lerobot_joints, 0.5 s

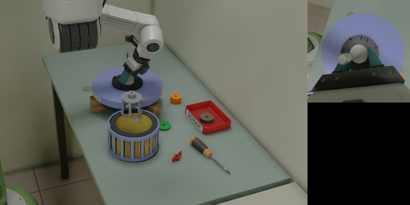R joints -125 80 109 93 -54 -91 50, 324 488 125, -46 21 -86, 42 91 0, 51. Torso joints 483. Base. Camera 760 -981 998, -18 82 -54, 97 24 3
{"j1.pos": -125.2, "j2.pos": 79.7, "j3.pos": 109.3, "j4.pos": 93.1, "j5.pos": -54.4, "j6.pos": -90.7, "j7.pos": 49.9, "grip.pos": 55, "t1.pos": 482.6, "forward.pos": 0.0, "left.pos": 0.0, "turn_left.pos": 0.0}

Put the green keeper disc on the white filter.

{"j1.pos": -125.4, "j2.pos": 80.3, "j3.pos": 108.9, "j4.pos": 93.7, "j5.pos": -54.9, "j6.pos": -91.2, "j7.pos": 50.0, "grip.pos": 68, "t1.pos": 482.7, "forward.pos": 0.2, "left.pos": 0.0, "turn_left.pos": 0.0}
